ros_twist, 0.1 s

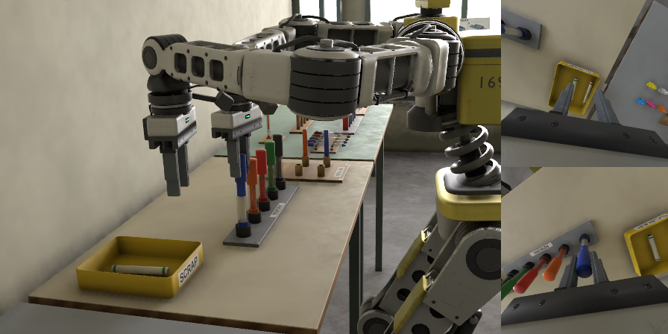R 394 163 147, 0 0 -100, 27 96 0, 23. L 438 367 181, 0 0 -100, -10 100 0, 40. Base. Camera 73 1201 464, 27 -92 -28, -96 -26 -5

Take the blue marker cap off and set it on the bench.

right_twist: {linear: {x: -0.003, y: -0.010, z: 0.155}, angular: {x: 0.00, y: 0.00, z: 0.15}}
right_gripper: {position: 0.013}
left_twist: {linear: {x: 0.000, y: 0.000, z: 0.000}, angular: {x: 0.00, y: 0.00, z: 0.00}}
left_gripper: {position: 0.040}
cmd_vel: {linear: {x: 0.000, y: 0.000}, angular: {z: 0.00}}
